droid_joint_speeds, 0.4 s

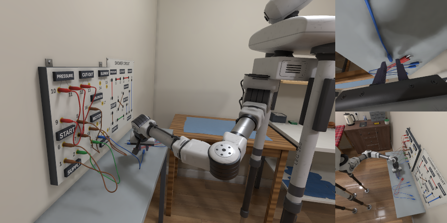R joints -59 66 89 104 -95 -69 49, 726 -99 832, 2 -63 -78, 100 3 1, 26. Torso joints 645. Base. Camera 615 773 1247, 0 -97 -24, -100 -1 6

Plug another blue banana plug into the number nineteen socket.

[-0.01, -0.03, 0.06, -0.05, -0.01, 0.05, 0.07, 0.77, -0.002, 0.000, 0.000, 0.000]
